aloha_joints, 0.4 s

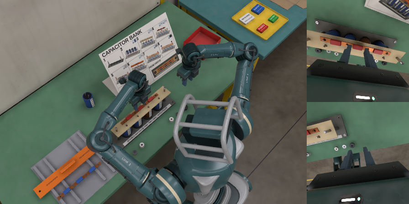R joints 123 56 -86 117 -58 109 -115, 335 -228 171, -1 -1 -100, 2 -100 1, 33. L joints 119 16 -95 91 -62 94 -105, 413 12 131, 0 1 -100, 1 -100 -1, 38. Torso joints 244. Base. Camera -191 476 1394, 39 -35 -85, -69 -72 -1
[2.077, 0.271, -1.659, 1.580, -1.084, 1.633, -1.830, 0.35, 2.143, 0.983, -1.498, 2.035, -1.016, 1.909, -2.008, 0.30, 0.244, 0.000, 0.000, 0.000]

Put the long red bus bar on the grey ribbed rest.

[2.053, 0.276, -1.673, 1.611, -1.108, 1.602, -1.806, 0.35, 2.143, 0.983, -1.498, 2.035, -1.016, 1.909, -2.008, 0.30, 0.244, 0.000, 0.000, 0.000]
